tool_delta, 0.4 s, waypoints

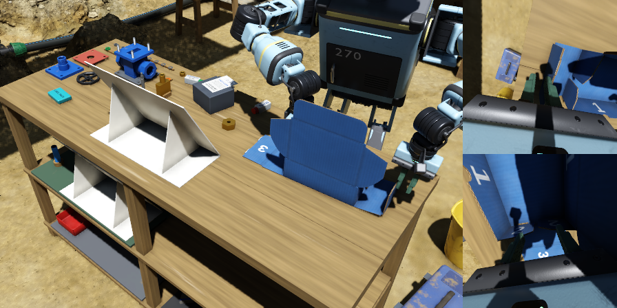R 206 842 1084, 1 100 0, -51 0 -86, 64. L 481 843 899, -9 100 1, -82 -8 57, 18. Base. Camera 924, 0 63 78, 100 -1 0

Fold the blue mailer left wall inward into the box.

R496498516502498500502 L500560469492517499532 B500500500
